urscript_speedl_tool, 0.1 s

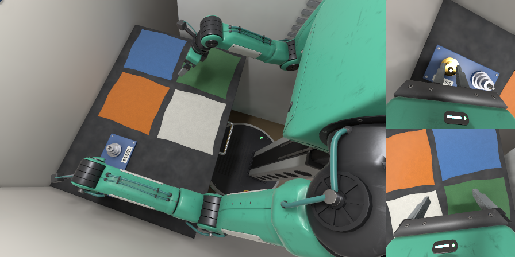R -26 657 496, -41 90 14, 34 1 94, 110. L -359 714 37, -37 93 3, 6 -1 100, 26. Base. Camera 1606, 0 96 30, 100 0 0

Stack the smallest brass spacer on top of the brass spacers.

speedl(in_tool([0.000, 0.000, 0.000, 0.00, 0.00, 0.00]), a=5) # right
rq_move(0) # right
speedl(in_tool([0.000, 0.000, 0.000, 0.00, 0.00, 0.00]), a=5) # left
rq_move(254) # left
set_base([0.000, 0.000, 0.00])
